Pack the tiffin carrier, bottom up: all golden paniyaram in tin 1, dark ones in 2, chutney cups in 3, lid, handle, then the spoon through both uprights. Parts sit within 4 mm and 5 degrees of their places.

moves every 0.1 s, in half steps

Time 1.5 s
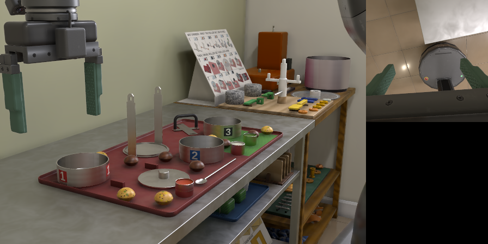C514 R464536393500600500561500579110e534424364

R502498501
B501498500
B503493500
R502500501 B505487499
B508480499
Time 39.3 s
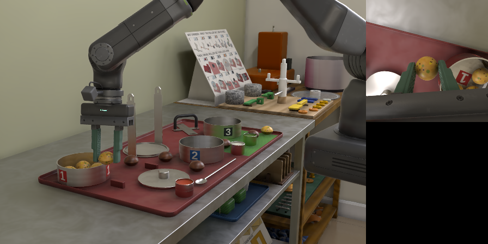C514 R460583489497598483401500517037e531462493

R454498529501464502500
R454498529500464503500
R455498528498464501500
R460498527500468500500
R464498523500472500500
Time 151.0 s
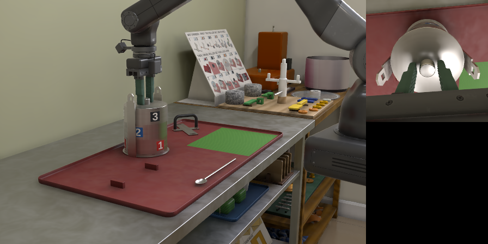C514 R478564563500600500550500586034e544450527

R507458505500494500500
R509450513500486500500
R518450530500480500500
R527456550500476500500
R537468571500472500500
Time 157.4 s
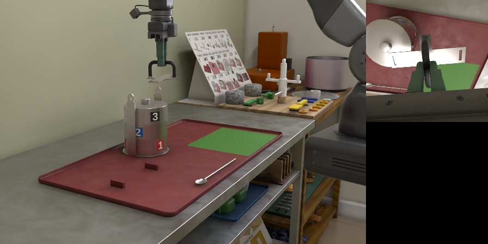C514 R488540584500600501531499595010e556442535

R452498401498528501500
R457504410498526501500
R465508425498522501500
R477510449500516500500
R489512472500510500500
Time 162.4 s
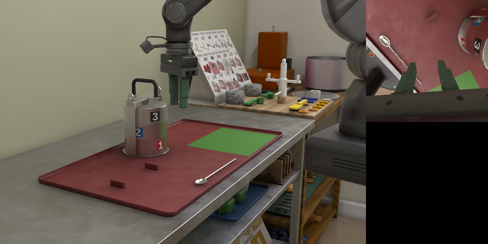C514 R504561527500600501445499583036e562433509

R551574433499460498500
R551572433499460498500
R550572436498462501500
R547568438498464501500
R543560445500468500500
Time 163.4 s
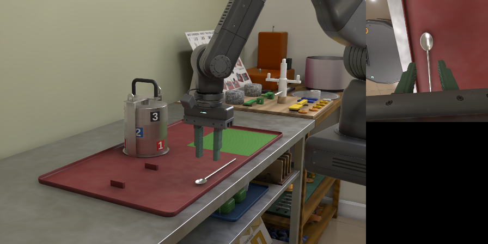C514 R520586505500600500414500550036e551441494

R500498500500500500500
R501500502500500500475
R501510502
R501522502
R500534500
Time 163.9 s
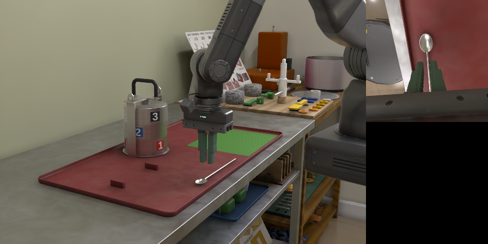C514 R520590505500600500414500550011e549443494

R500540500497502500500
R501538502
R501532502
R503524500
R503518500
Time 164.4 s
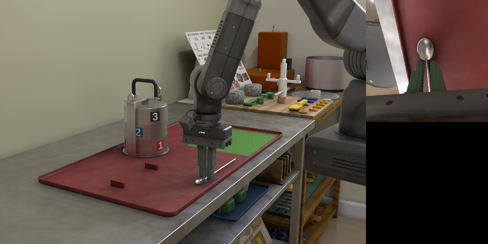C514 R520599505500600499414500551011e541450493

hold
R503502500
R502500499500500500489
hold
hold
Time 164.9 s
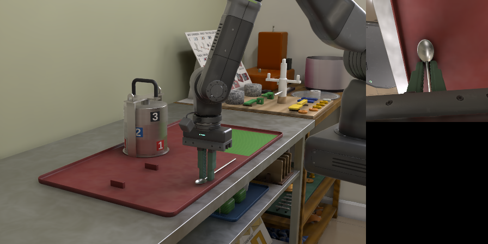C514 R520600505500600499414501551005e540452493

R501498502
hold
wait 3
R503486500501502502500
R503472503501508502500
R502458511500524500500
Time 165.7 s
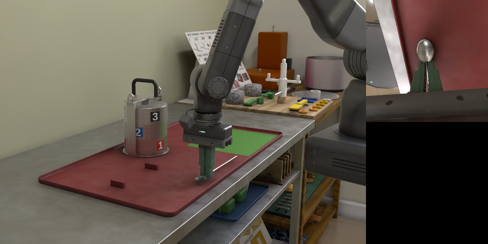C514 R520597505499600500415500553004e542449493

R500448521500542500500
R499446535500552500500
R499448548500556500500
R498454559500558500500
R496458566500560500500
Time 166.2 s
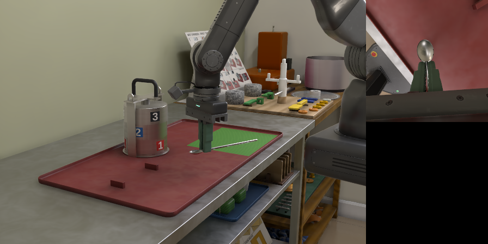C514 R519584516499600499449500586004e552440502

R496462572500560500500
R497464576502558499500
R498468581502558499500
R495470583500558500500
R495472583500558500500
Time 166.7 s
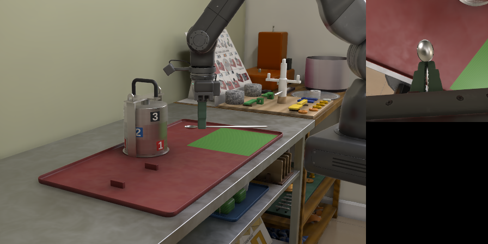C514 R517574537500600499503501600004e558436515

R495472583503558500500
R496472582503558500500
R498474584500558500500
R496476585500560500500
R496476585502560499500
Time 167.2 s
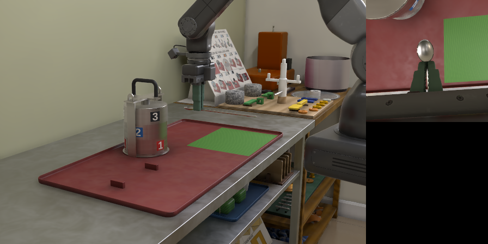C514 R516568560500600500556500583004e562435526

R496478585502558499500
R496480585500558500500
R496480585501558502500
R495480583501558502500
R495482583500558500500
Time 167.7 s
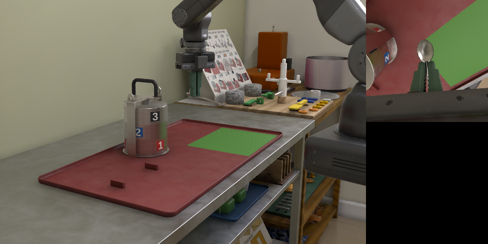C514 R514562583500600500591500541004e562438537

R496484585500560500500
R496484585502560499500
R496484585502558499500
R495486583501558502500
R495490580501558502500
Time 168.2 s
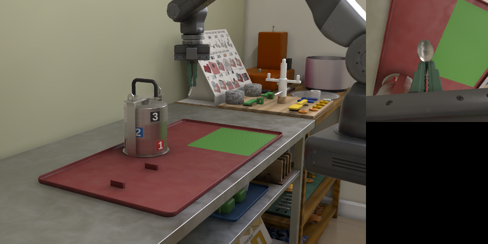C514 R513558606500600500599500486004e561445549

R497494571500554500500
R498498559500548500500
R500502540501534502500
R500504521501520502500
R498502507500510500500
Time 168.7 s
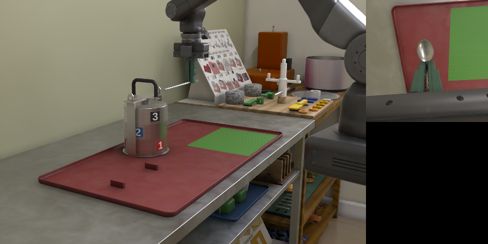C514 R512558620500600500587500450004e559451557

R500500500
hold
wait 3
R500498497
R499498496
hold
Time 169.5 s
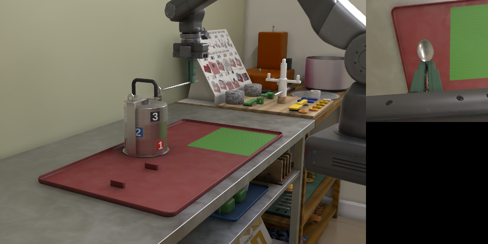C514 R512559620500600500586500449004e559451557

hold
hold
R498500491
R493500482
R488498476
R486496475
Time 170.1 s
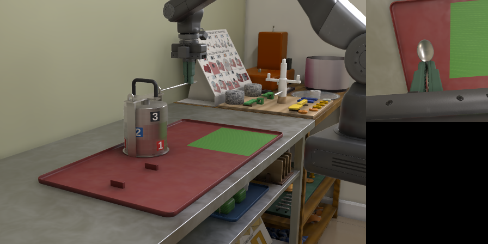C514 R510559617500600500586499449004e558450556

R486498475
R485498470
R480498462
R477498454
R471498448
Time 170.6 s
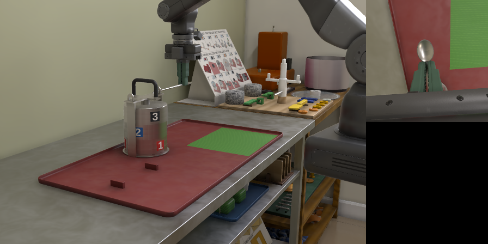C514 R505559608500600500586500449004e556449551

R470498447
R469498445
R469498445
R470498447
R473498450
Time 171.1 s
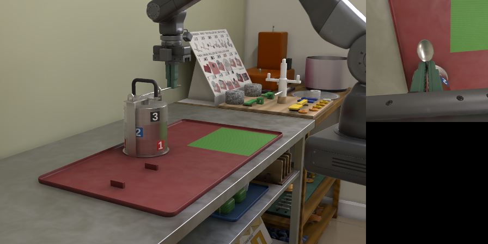C514 R496559594500600500586500449004e553448543

R478498459
R483498467
R487500472
R488500474
R489498475
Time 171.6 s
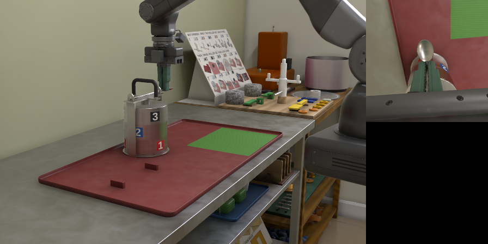C514 R491559585500600500586499449004e550447538

R489498478
R490500479
R491500484
hold
R500498497
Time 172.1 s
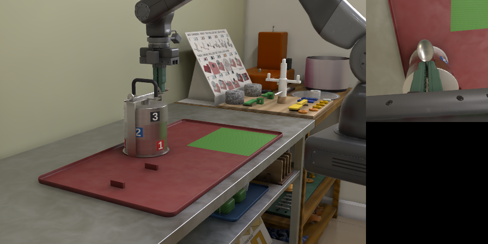C514 R488559580500600500586499449004e549447536

hold
hold
R502498499501500502516
hold
hold
hold
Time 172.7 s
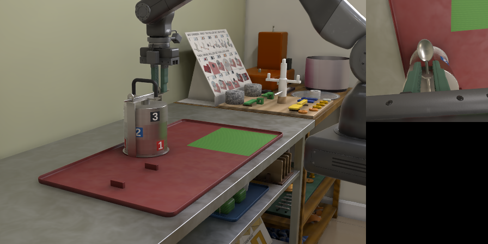C514 R488559580500600500586500449018e550447535

hold
hold
R503492500
R503480500
R510462505
R519448513
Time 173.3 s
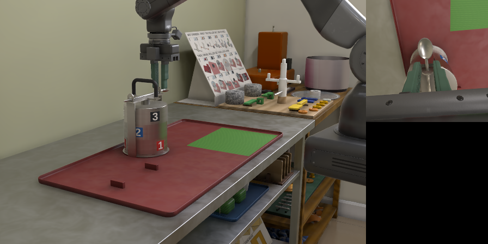C514 R488555581500600500586500449020e551445535

R536438524500500500540
R554436535
R564436540
R564440540
R553452531
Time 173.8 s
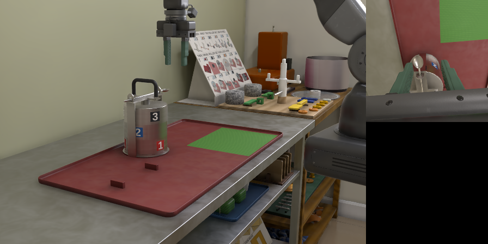C514 R502539590500600500586500449057e564437536

R534468521
R519482510
R508492503
hold
hold
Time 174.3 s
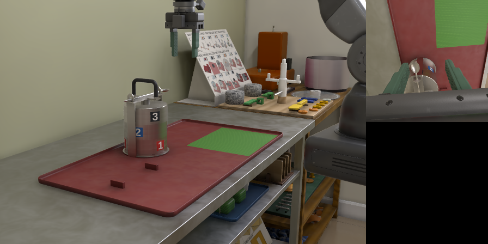C514 R506534593500600500586500449060e568435536

hold
hold
hold
hold
hold
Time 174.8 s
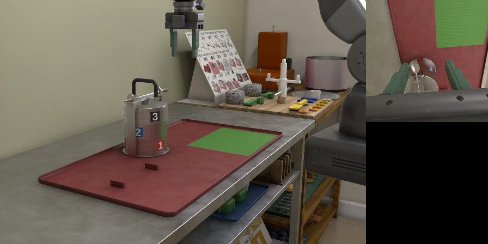C514 R506534593500600500586500449060e568435536

hold
hold
hold
hold
hold
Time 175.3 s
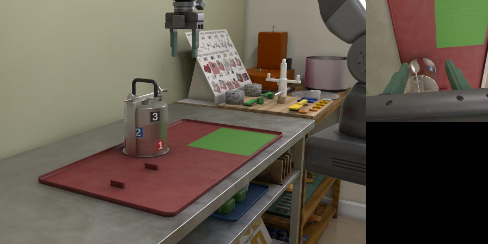C514 R506534593500600500586500449060e568435536

done
